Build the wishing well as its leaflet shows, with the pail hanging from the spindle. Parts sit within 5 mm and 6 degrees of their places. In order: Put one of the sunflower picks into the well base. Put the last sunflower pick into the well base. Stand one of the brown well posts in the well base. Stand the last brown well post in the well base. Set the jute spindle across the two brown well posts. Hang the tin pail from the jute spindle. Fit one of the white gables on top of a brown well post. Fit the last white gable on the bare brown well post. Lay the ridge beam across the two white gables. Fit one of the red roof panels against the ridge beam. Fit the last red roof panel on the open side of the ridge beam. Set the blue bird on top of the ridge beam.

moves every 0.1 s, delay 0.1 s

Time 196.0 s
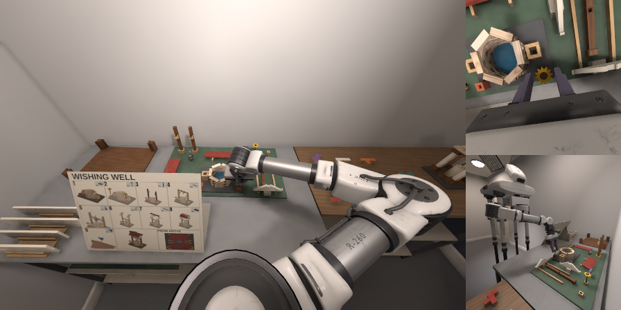C544 R507641355502593536600499497043e581569287

hold
hold
hold
R500492497
R501485497500500500509
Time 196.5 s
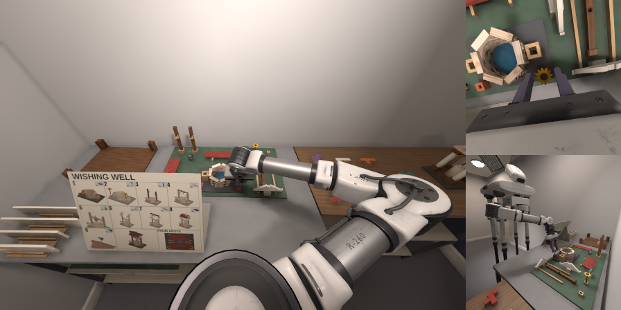C544 R507641355502593536600499497043e581569287

R505482507e502495496
R510485522e499496501
R517488541e496499508
R522490555
R525493560
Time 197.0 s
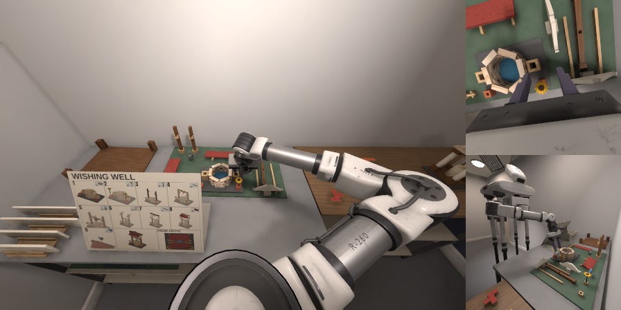C544 R513633369502594535600499497052e580567289

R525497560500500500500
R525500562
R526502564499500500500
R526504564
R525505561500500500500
